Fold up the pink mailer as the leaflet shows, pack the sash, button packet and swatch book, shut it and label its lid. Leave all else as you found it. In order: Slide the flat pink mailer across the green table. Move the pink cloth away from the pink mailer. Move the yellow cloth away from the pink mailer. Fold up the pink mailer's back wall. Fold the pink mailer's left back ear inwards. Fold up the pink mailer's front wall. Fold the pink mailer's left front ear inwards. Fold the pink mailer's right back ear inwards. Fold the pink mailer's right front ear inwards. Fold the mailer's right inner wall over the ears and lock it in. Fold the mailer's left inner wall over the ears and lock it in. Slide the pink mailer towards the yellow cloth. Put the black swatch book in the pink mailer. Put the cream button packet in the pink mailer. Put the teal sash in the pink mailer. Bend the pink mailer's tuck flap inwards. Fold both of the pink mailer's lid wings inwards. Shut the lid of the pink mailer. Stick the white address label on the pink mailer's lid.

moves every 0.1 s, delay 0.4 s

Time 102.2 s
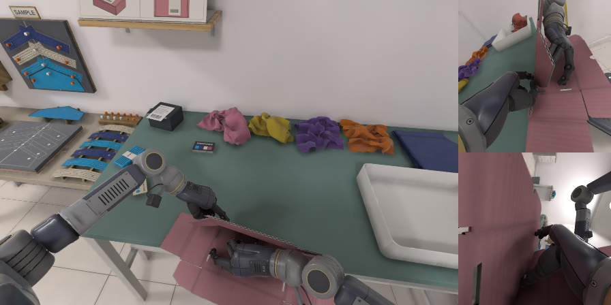C542 R504653323469557576406493467096t514487623i523605624m506606625r490540566l479539559e603620245 L483648338509597477400508495000t533424597i528387620m506460564r490462558l478463554e404606293 E508542

R505509516 L505504508 B485499501
R506509517t514507502 L505504509i505518505 B485500501
R505509517 L505504509t500490483 B484500500
R505509518t514507502 L505504509i505519505 B484500500
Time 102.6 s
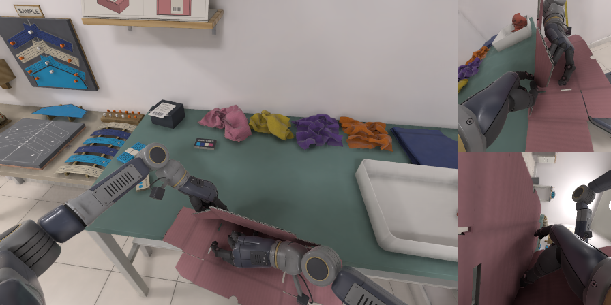C542 R505653328469557576406493467096t514487622i523604625m506606625r490540566l479539559e602619249 L484648344509597477400508495000t533423596i528387620m506460564r490462558l478463554e406604296 E508542

R505509518 L505504509 B484500501
R505509517 L505504509t500489482i505520505 B484500501
R505509518t514508502 L505504510i505521505 B484500500
R505509517 L505504509t499489482 B484500500
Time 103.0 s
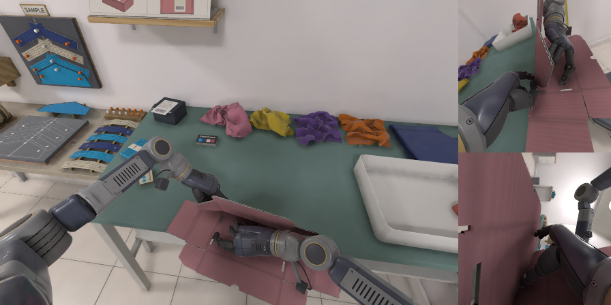C542 R506653335469557576406493467096t515487623i523603625m506606625r490540566l479539559e601619253 L484648350509597477400508495000t533423596i528387620m506460564r490462558l478463554e410602301 E508542

R504510517 L505504509t499489481i505522505 B485500501
R504510516i505488503e495499512 L505504508i505523505e515490514 B485499501
R504510516 L504504508 B486499500
R504510515499501499500t514509503 L504504507t499489480i505524506 B487500500
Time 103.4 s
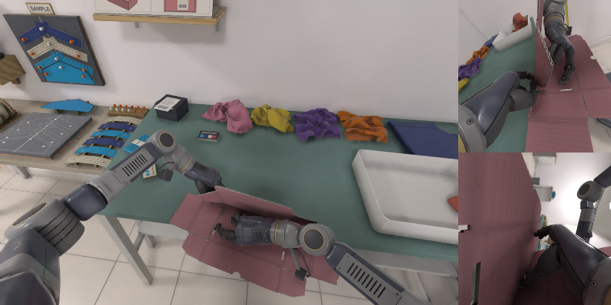C542 R507653342469558576406493467096t515487623i523603625m506606625r490540566l479539559e599619258 L486648358509597477400508495000t533423596i528387620m506460564r490462558l478463554e415600306 E508542

R504510513 L505504506 B488500500
R503510513t513508502 L505504505t499488480i505525506 B488500500
R503510511 L504504503 B490500500
R503510509 L504504501i505526506 B491500501
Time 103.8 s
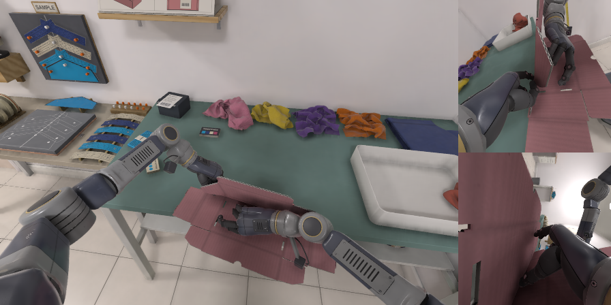C542 R508653348469557576406493467096t515487623i523603625m506606625r490540566l479539559e598618263 L487648364509597478400508494000t533423596i528387620m506460564r490462558l478463554e420597311 E508542

R503510508 L504504501499505503500i505527506 B493500501
R502509507 L503504499 B494500500
R502510506 L503504497i505528506 B496500500
Rt512508502 L503504496t499487480i505529506 B497500500
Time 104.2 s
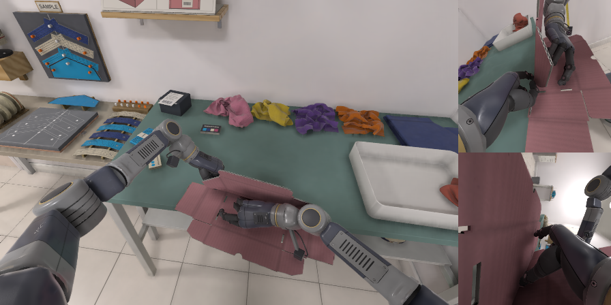C542 R509653353470557576406493468096t515488623i523603625m506606625r490540566l479539559e596618266 L487648369510597478401508494000t533423596i528387620m506460564r490462558l478463554e425595314 E508542

hold
R501510502t511508502 Li504530506
L502504493
Rt510508502 Li504531506
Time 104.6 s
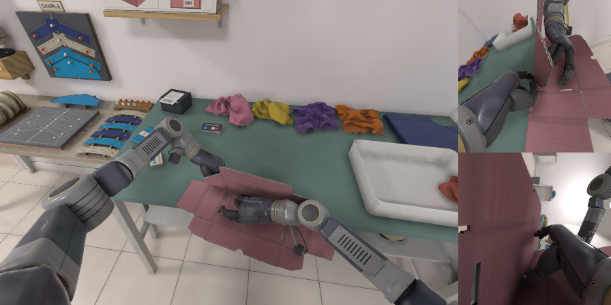C542 R509653356470557576406493468096t515488623i524603625m506606625r490540566l479539559e595618267 L488648372509597478400508495000t533423596i528387620m506460564r490462558l478463554e428593316 E508542

hold
Rt510508503 Li504532507
Rt509508503 Li504533507
hold
Rt509508502 Li504533506
R501509501
R500500500500500500500 L501500500500500500500t499487479
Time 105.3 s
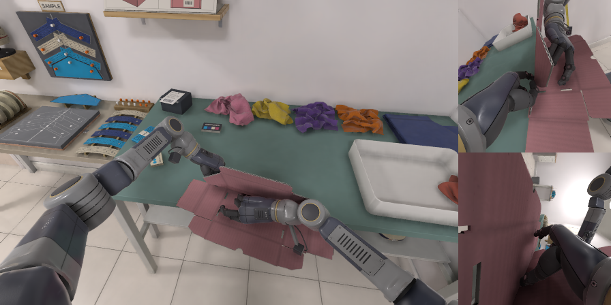C542 R509653356470557576406493468096t514488623i524603625m506606625r490540566l479539559e595618267 L488648372509597478400508495000t533423596i528387620m506460564r490462558l478463554e428593316 E508542

R501503500498500499500 L501499500500501501500
R501509501496500497500 L502499497499506504500i502531505
R501511502491499494500t507503500i502493501 L501496500499506505500t499498497i500524501
R500509503484499492500t507502500i502493501 L501494505500502503500t499502502i500521501
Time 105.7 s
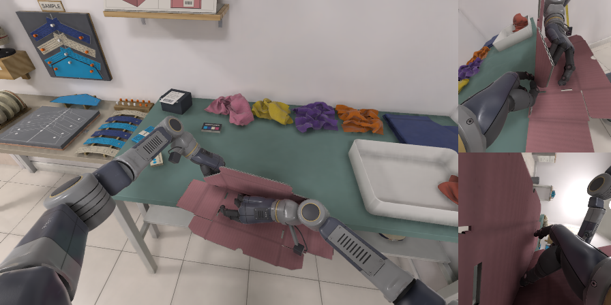C542 R509653356469558576406492468096t514488623i524603625m506606625r490540566l479539559e595618267 L488648372510597478401509495000t533423597i528388621m506460564r490462558l478463554e428593316 E508542

R499509504479500491500e498470538 L500494510502500502500t500503504i500518501
R499509504478500491500t508502501e493469538 L499495513502500501500t500503504i500514501
R499509504478499491500t508502501i504492502 L498497514503498501500i500509501
R500510504479499490500t508502501 L497500513504495501500t499500502i500504501
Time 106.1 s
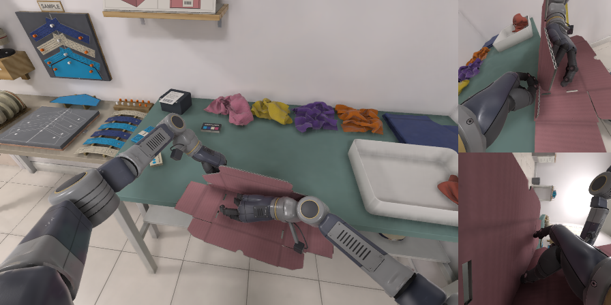C542 R509653356471563572406493468095t514493624i523600626m506606625r490540566l479539559e595615271 L489646374508597477400507496000t533417588i531405625m506460564r490462558l478463554e431591318 E508542

R500510504480500491500t508502500 L492504513504493501500i500500501
R500510503482500492500t505504502m500497500 L488507513503491501500i499492499
R500503501485499493500t503507501i501495500m500494500 L487506509502489502500t500500501i499483496
R502493500490500495500t501506501i500497499 L488502503502490503500t500500501i498484496
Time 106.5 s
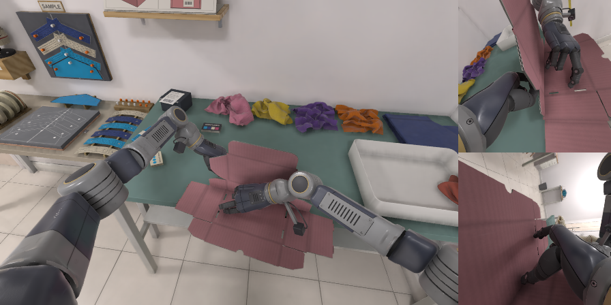C542 R509653357479585549405494470096t513492623i523599626m506606625r490540566l479539559e594601286 L490644380507598481400506494000t533422593i532414626m506460564r490462558l478463554e435588320 E508542

R515490500494510497500m500494500e509489500 L488500500501491503500t500500501i497485496
R534491500498523499500i500503499m500498500e531493485 L489498499501490503500t500500499i498491498
R547495500499531499500t500507501i500499501m500495501r500501499l500500499e540495475 L490499498501490504500t500500499
R548497501499532499500t500500499i499500500m500497500r499500500l501500500e536493475 L490500498501491504500
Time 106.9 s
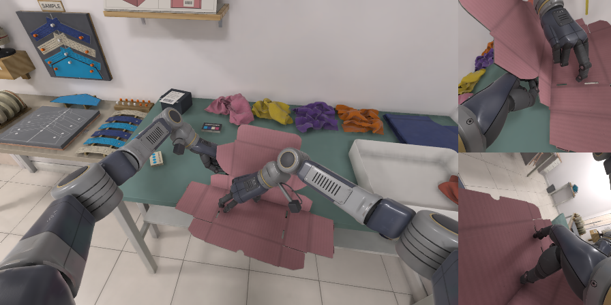C542 R509652358489596525404496471093t514493624i524599626m506604625r490540566l479539559e586594296 L485646385507599486402504480000t533422594i531406625m506460564r490462558l478463554e431589318 E508542

R533503502499523500500t500499500i500499500l500500501e522496483 L489501499501491504500
R512510501r500500501l500500501 L488501501500490503500e489497496
R501514500 L487501501500490503500
R499515499500500499500 L488500500501491503500
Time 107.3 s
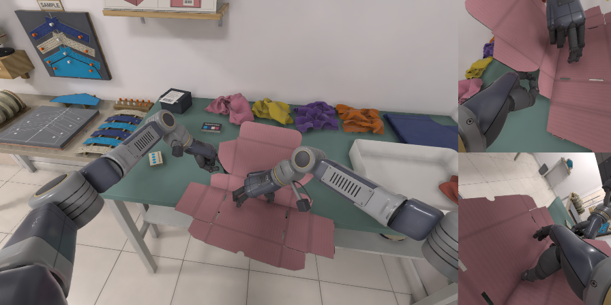C542 R522650358498598521400498500084t515499625i524597626m506598625r490540566l479539559e597590290 L480646385504599488406500466000t533422594i529391622m506460564r490462558l478463554e423591314 E508542

R501513498 L492500499501494502500
hold
R501513500t502501500
hold
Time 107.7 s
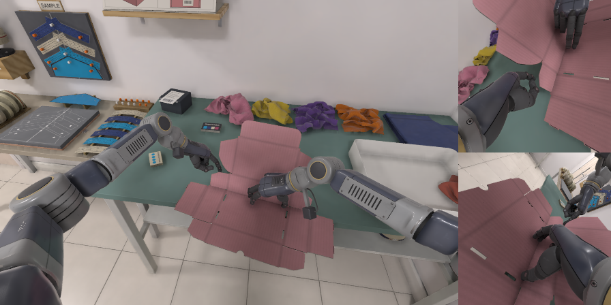C542 R530652359502598520402498521084t515497624i524595626m506596625r490540566l479539560e602590286 L474647385500599489412495453000t533422594i529390621m506460564r490462558l478463554e417590312 E508542

Rt503502500
Ri501502500
L500500501
Rt503503501 L499500502
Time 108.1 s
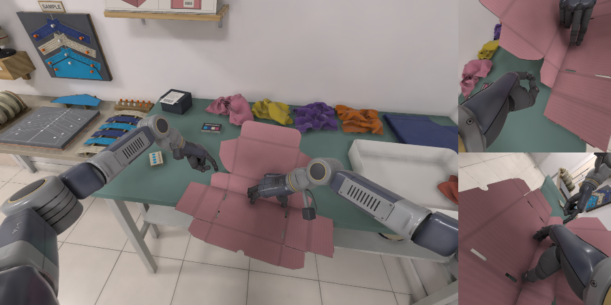C542 R530653360502598521402497521084t513497624i523595625m506596625r490540566l479539560e602591287 L472647386499599490415494448000t533422594i529390621m506460564r490462558l478463554e415590312 E508542

Ri502502500
L500500501
Rt504503501
hold
Lt500500501
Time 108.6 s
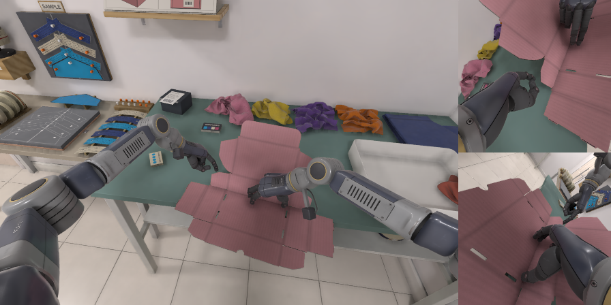C542 R531652360502598521402497521084t514497624i523595626m506596625r490540566l479539560e602591287 L472647387499599490415494448000t533422594i529390621m506460564r490462558l478463554e415590312 E508542

Rt503504501 Lt499509512i499501501m500501507
Lt495537528i497502502m499497530r500500502l501500501
Ri501502499 Lt490566531i496503503m500474554r500499503l501499502
Lt486577518i496504502m501441553r500498506l501499503
Rt504504500 Lt486560503m501442532r500498505l500498504
Rt504504501i501502500 Lm501460508
Lm500480500
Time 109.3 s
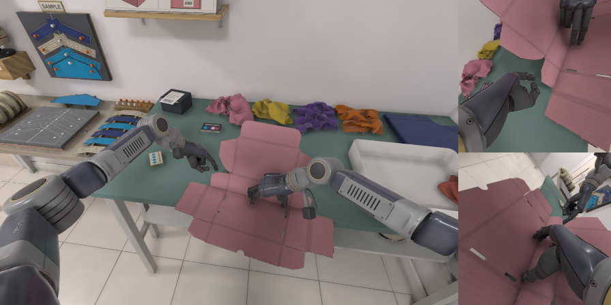C542 R531652360502598521402498521083t515497624i524595626m506596625r490540566l479539560e602591287 L472647387499599490415494448000t532431606i528390622m505462573r490462559l478463554e415590312 E508542

Lr500499502l501500501
Rt504505501 Ll501500501
R500512498501498499500
R500508495504494497500
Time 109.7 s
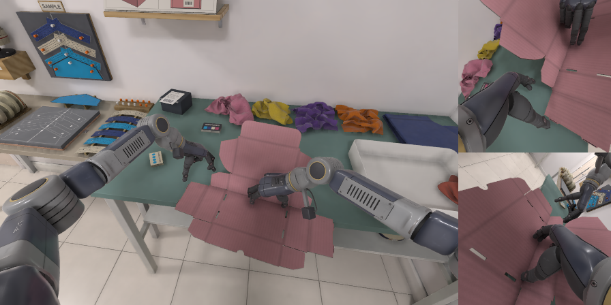C542 R531652360503598521402498521084t515497624i524596625m506596625r490540566l479539560e602591287 L472647387499599490415494448093t517508624i524396625m506403626r490460565l478461558e415590312 E508542

R499504493507491496500
R497499492508489496500
R497496493507490497500i503500501
R499497501505494498500t498499499i502499501
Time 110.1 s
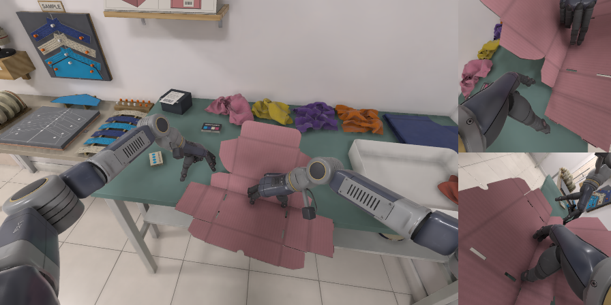C542 R531652360503598522402498520084t515497624i524596625m506596625r490540566l479539560e602591287 L472647387499599490415494448096t515512623i524397625m506394626r490460566l479461560e415590312 E508542

R501498509t497497499
R502499513t497496499i499498500
R502499514e491497510
R502500513t498498500
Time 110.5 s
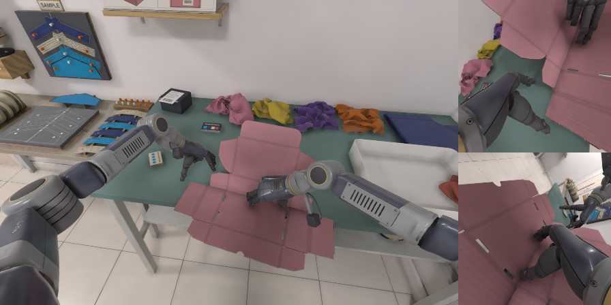C542 R530651357504595532400501507080t518501625i524598625m506596625r490540566l479539560e604591283 L472647386499599490415494448096t515512623i524397625m506393626r490459566l479461560e415590310 E508542

R502500513t499499500
R502499513
R502499513
R502500513
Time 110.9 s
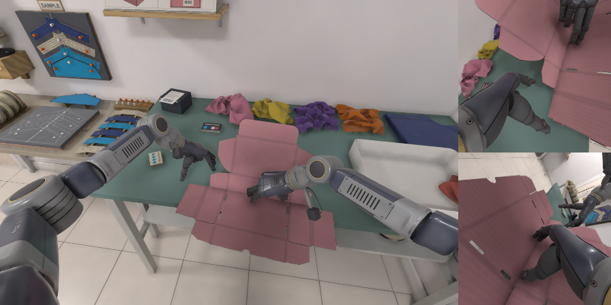C542 R531651363504594534400502505083t516498624i524596626m506596625r490540566l479539560e601590286 L472647386499599490415494448096t515512623i524397625m506393626r490459566l479461560e415590311 E508542

R498499508500498500500t500495500i500506500m500506500
R488496492499494500500t500490499i500507500m500512501
R476493480498489501500i500507499m500510500
R469495477497484502500i500504499e489498509
